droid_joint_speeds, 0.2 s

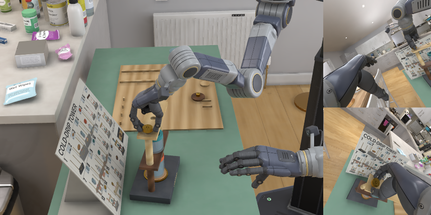R joints -1 68 20 55 -50 -99 50, 633 -379 274, 0 4 -100, 22 -97 -4, 29, tips 15 25 124, 24 69 125, 6 69 126, -10 43 56, -22 42 51. L joints 5 63 -36 39 106 -47 -67, 712 -66 289, 26 -68 -69, -43 56 -71, 96, tips 15 12 123, 21 -106 124, 4 -106 125, -13 -107 122, -28 -104 102. Torso joints 621. Base. Camera 1501 203 1013, -72 -44 -54, -50 86 -3

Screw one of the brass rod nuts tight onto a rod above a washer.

[0.11, -0.40, 0.10, 0.87, 1.01, 0.43, -2.11, 0.65, 0.000, 0.000, 0.000, 0.000, 0.005, 0.000, 0.000, 0.007, 0.000, 0.000, 0.000, 0.000, 0.000, 0.000, 0.000, 0.00, 0.00, 0.00, 0.00, 0.00, 0.00, 0.00, 0.00, 0.000, 0.000, 0.000, 0.000, 0.000, 0.000, 0.000, 0.000, 0.000, 0.000, 0.000, 0.000, 0.000, 0.000, 0.000, 0.000, 0.000, 0.000, 0.00]
